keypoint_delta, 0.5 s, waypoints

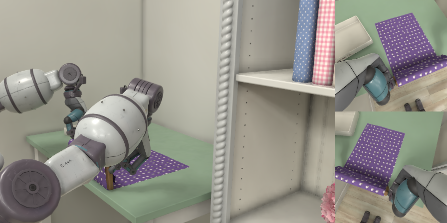R -151 418 1053, -68 72 -14, 59 66 46, 0, tips 29 54 100, 26 59 154, 9 54 93. L -334 417 1289, -30 72 -63, -59 -66 -46, 0, tips 30 -55 100, 27 -52 151, 8 -54 93. Base. Camera 496, 0 22 97, 100 -2 0

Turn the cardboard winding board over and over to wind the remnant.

R552523540477461483472467479t500501500i500499500m500501501 L550524542477461481472467477t500499500i501503499m500500500 B500500500
